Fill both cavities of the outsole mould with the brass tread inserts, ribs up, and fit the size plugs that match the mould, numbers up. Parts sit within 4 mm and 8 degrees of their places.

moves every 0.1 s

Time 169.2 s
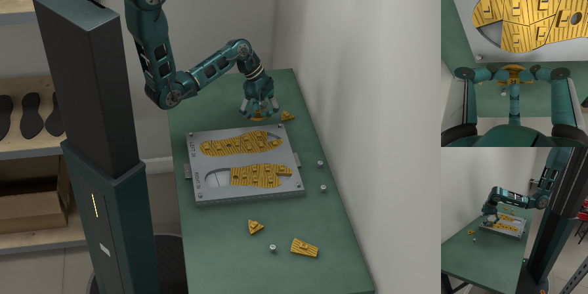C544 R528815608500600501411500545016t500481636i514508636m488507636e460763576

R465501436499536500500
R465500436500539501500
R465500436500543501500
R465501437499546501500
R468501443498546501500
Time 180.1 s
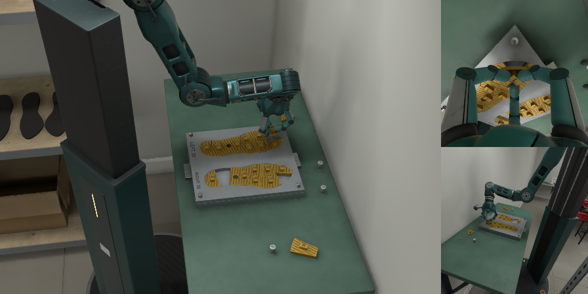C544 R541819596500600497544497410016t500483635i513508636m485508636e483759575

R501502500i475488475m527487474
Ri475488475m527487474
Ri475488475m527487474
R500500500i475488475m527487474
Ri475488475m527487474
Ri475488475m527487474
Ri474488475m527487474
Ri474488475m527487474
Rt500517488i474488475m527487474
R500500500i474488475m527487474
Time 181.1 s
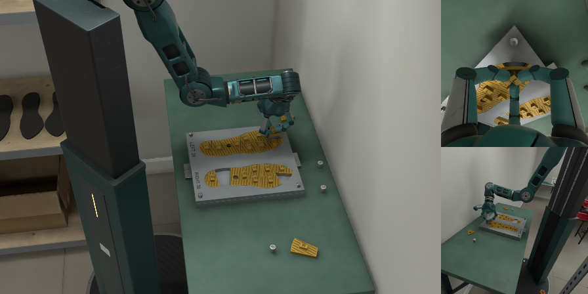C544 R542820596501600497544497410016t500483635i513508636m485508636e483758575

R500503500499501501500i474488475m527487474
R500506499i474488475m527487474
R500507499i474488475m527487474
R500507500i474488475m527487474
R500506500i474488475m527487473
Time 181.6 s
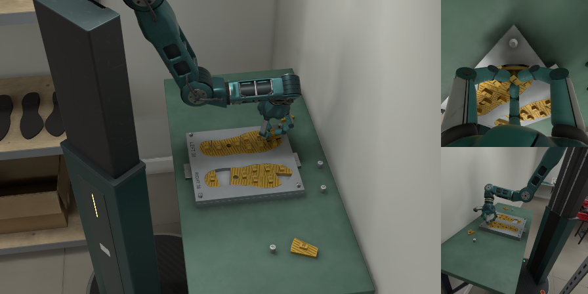C544 R542823596499600496543497410016t500483635i513508637m485508636e484758575

R500506500i474488475m527487473
R500506500i474488475m527487473
R500505500i474488475m527487473
R500503500i474488475m527487473
R499502500i474489474m527487473
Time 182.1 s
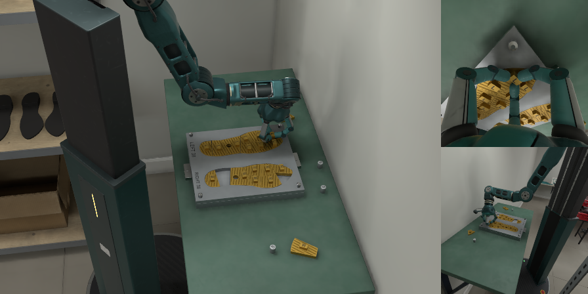C544 R542826596500600496543497410016t500483635i513508637m485508636e485758575

R499501500i474489474m527487473
Ri474489475m527487473
R500500500i474489475m527487473
Ri474489475m527488473
Ri474489475m527488473
Ri474489475m528488473
R500500500t500513492i479490482m522490481
Rt500505498i492497495m509496495
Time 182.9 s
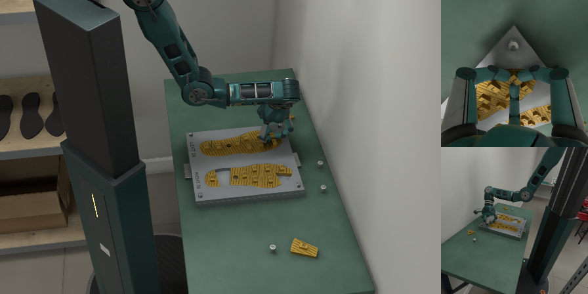C544 R542827596500600496543497410016t500483635i513508637m485508637e485758575

R501501500500499500500t500499500i500500501m500500501
Rt500498500i501501500m499501500
Rt500498500i502501500m498501500
R501500500t500498500i503502500m498501500
R501498500t500495500i507504500m494503500
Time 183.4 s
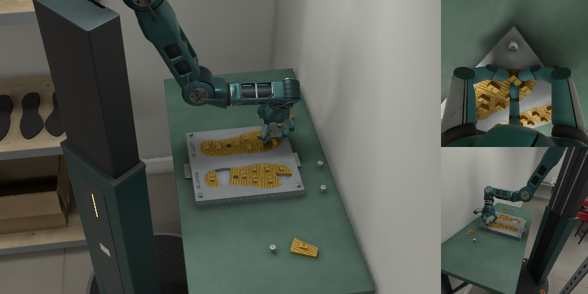C544 R542827596500600496544497410022t500480636i516509637m483510637e485758576

R500495500t500492500i511506500m491505499
R500492501t500494501i508504500m493504500
R500488502i504502500m497502500
R502485505500501500500
R506486515500503500500
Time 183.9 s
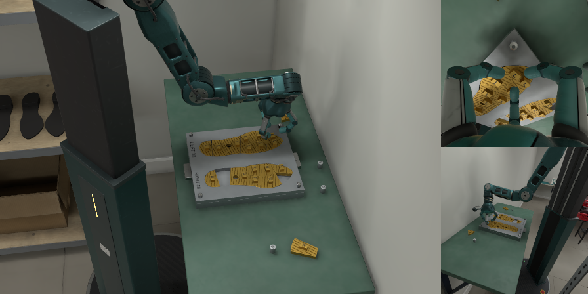C544 R543821597500600496543497410038t500473637i524514637m476514637e485758576

R513489528501505500500
R518494541501508500500
R521498548502510500500
R520501547502510499500
R518503541502509499500
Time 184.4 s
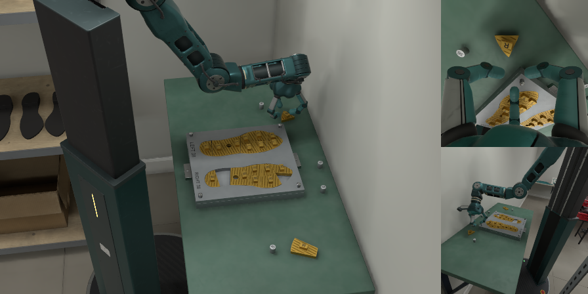C544 R553819619500600498528499404038t500473637i524514637m476514637e494753584

R514507531501507499500
R511511522501506499500
R506514514
R503514507501502500500
R501509502
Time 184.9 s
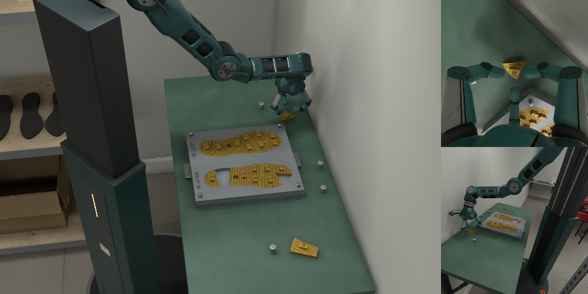C544 R557825628499600499521499402038t500473637i524514637m476514637e502747590

R501504500501500499500
R500502499
hold
R500501500
hold
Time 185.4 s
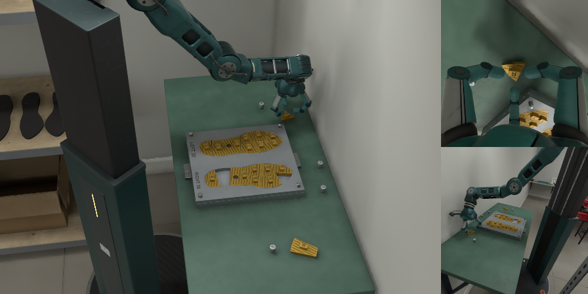C544 R557826628500600500521500402038t500473637i524514637m476514637e502747589

hold
hold
R499506500t500505500i497498500m503498500
R498512500t500507500i495497500m505497500
R499513500
R500511500t500503500i495497500m505497500
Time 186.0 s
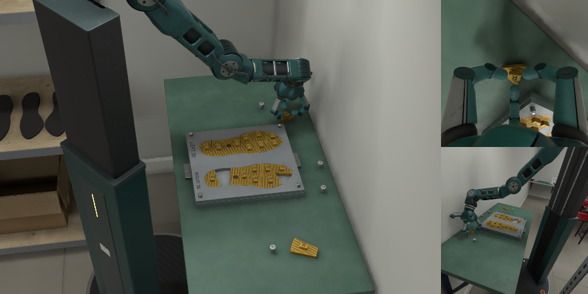C544 R557830628500600500521500402028t500479637i520512637m480512637e504746590

R500507500t500502500i495497500m505497500
Rt500503500i495497500m505497500
Rt500503500i495497500m505497500
Rt500499500i500500499m505497500
Rt500500499i499499499m501499499
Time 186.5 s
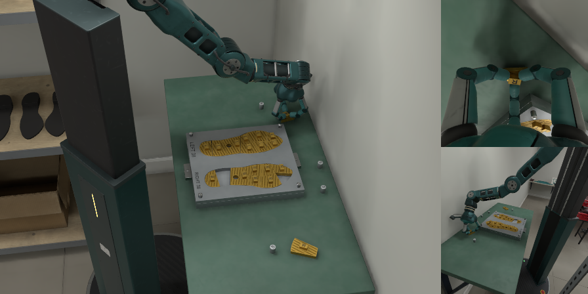C544 R557832628500600500521500402018t500481637i515509637m486508637e505745591

R500501500t500508495i489494492m510494492
Rt500514491i481489485m517490485
Rt500512492i482490486m516491486
Rt500513492i480488484m518490484
hold
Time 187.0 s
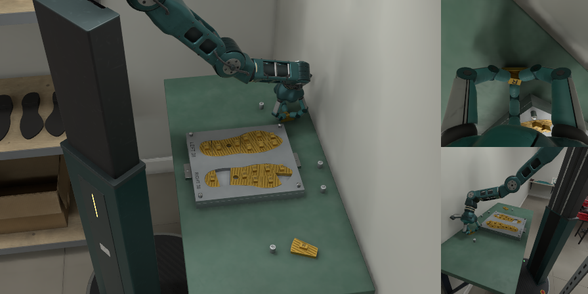C544 R557832628500600500521500402016t500483635i515509637m487508636e505745591

hold
R500490500t500512491i480489483
R500479500
R500469497500496500500
R498465492500491500500
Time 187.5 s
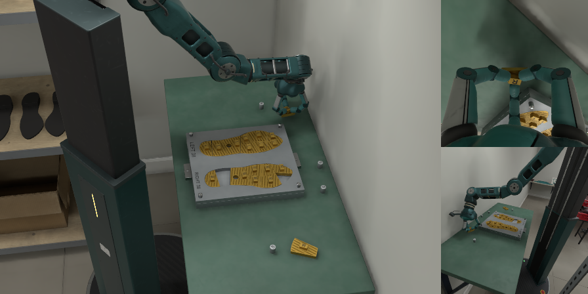C544 R557825628501600500523500403016t500483635i515509637m487508636e501748589

R498470482501481498500t500514490i477487480m521489481
R497479473501472496500t500516488i475486476m523487478
R497486465501463490500t500518486i473485473m525486475
R495490461501459483500i473485473m525486475
R494491461500459475500i473485473m525486475
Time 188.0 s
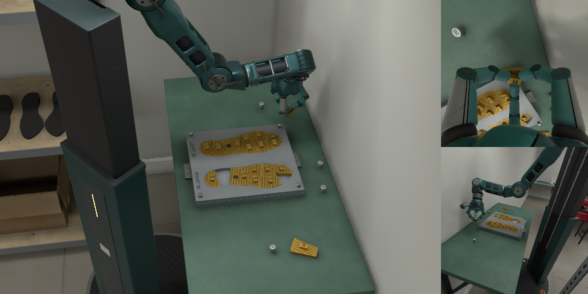C544 R555814613515599505569493428016t500483636i515509637m487508636e494753582

R493490463498462470500i473485473m525487475
R492491463492463469500
R493493461484463472500
R495496459477463478500
R497498457471463484500
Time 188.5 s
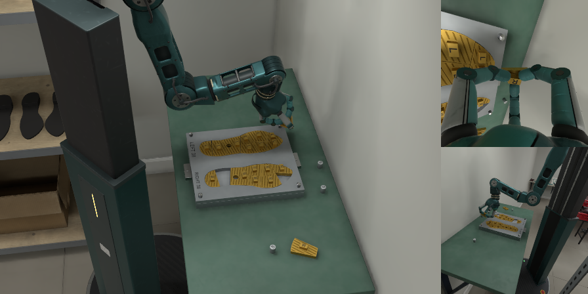C544 R552809593554583513584446493016t500483636i515509637m487508636e471762575

R497500455468463493500
R497502456467463502500
R498504458469464511500
R499506460473464518500
R500510463480466522500
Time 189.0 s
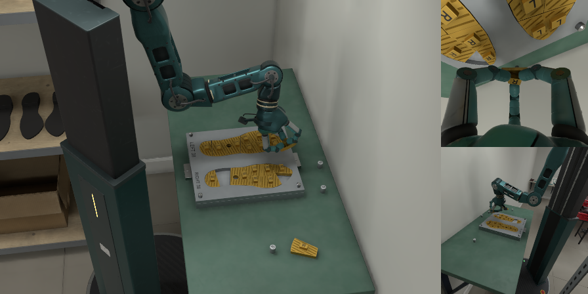C544 R550811570541591502564469571016t500483636i515509637m487508636e472762574

R501512466486467524500t500517487i473486473m525487475
R500512470491470522500i473486472m525487475
R499511474495474517500i473486472m525487475
R499509479498479512500i473486472m525487475
R499507485499484508500i473486472m525487475
